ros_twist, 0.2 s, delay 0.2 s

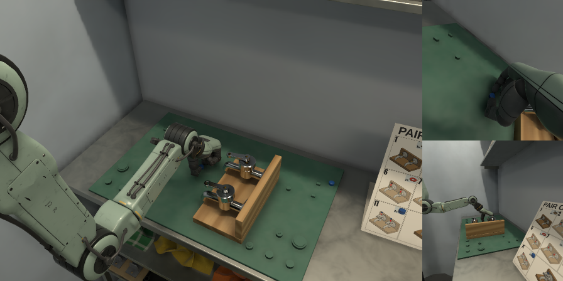R 591 107 11, 0 0 -100, 98 18 0, 7, tips 22 38 129, 24 75 131, 8 53 89, -14 48 80. Base. Camera 7 -443 841, 56 49 -66, 64 -77 -3

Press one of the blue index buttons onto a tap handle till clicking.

twist: {linear: {x: 0.000, y: 0.000, z: 0.000}, angular: {x: 0.00, y: 0.00, z: 0.00}}
gripper: {position: 0.000}
thumb: {thumb_x: 0.000, thumb_y: 0.015, thumb_z: 0.000}
index: {index_x: 0.000, index_y: -0.015, index_z: 0.000}
middle: {middle_x: 0.000, middle_y: 0.000, middle_z: 0.000}
ring: {ring_x: 0.000, ring_y: 0.000, ring_z: 0.000}
cmd_vel: {linear: {x: 0.000, y: 0.000}, angular: {z: 0.00}}
